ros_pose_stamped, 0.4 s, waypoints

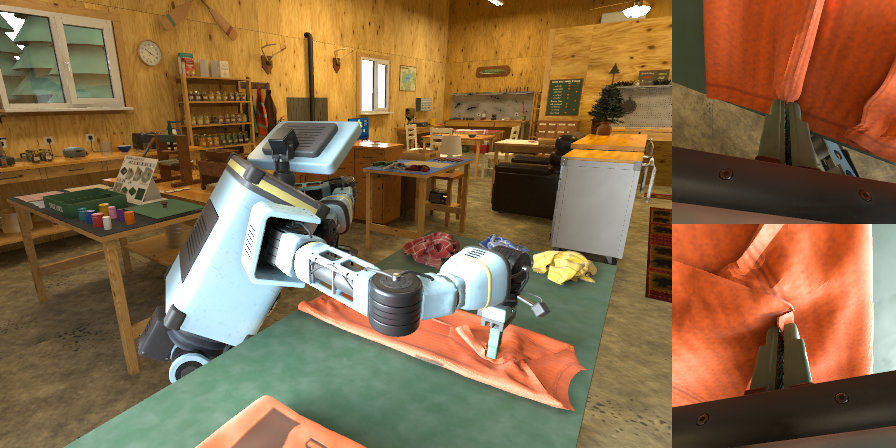R 467 -544 828, -15 -7 -99, -85 -50 16, 3. L 277 -68 826, 27 16 -95, -83 -47 -31, 2. Base. Camera -153 -1132 1374, 36 89 -29, 92 -38 -2
right_pose: {position: {x: 0.4671, y: -0.5443, z: 0.8283}, orientation: {x: 0.864, y: -0.497, z: -0.044, w: 0.069}}
right_gripper: {position: 0.0030}
left_pose: {position: {x: 0.2772, y: -0.0676, z: 0.8258}, orientation: {x: -0.854, y: 0.496, z: -0.078, w: 0.137}}
left_gripper: {position: 0.0018}
base: {forward: 0.0000, left: 0.0000, turn_left: 0.000}

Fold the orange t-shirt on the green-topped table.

right_pose: {position: {x: 0.4584, y: -0.5516, z: 0.8440}, orientation: {x: 0.866, y: -0.499, z: 0.015, w: -0.028}}
right_gripper: {position: 0.0000}
left_pose: {position: {x: 0.2769, y: -0.0676, z: 0.8258}, orientation: {x: -0.854, y: 0.496, z: -0.078, w: 0.138}}
left_gripper: {position: 0.0000}
base: {forward: 0.0001, left: 0.0000, turn_left: 0.000}
